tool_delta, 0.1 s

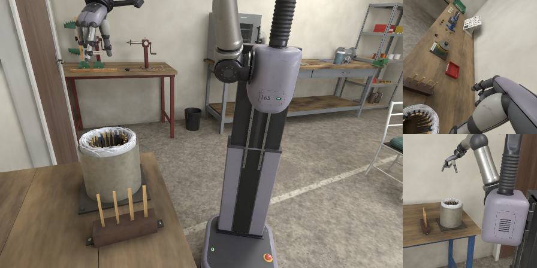R -242 83 583, 0 100 0, -13 0 -99, 61, tips 13 -11 103, 13 89 104, 5 37 62, -9 34 56. Base. Camera 498, 2 43 90, 100 -6 0

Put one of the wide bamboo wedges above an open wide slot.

R501500500500500500499t500500500i500500500m500500500r500500500 B495483522
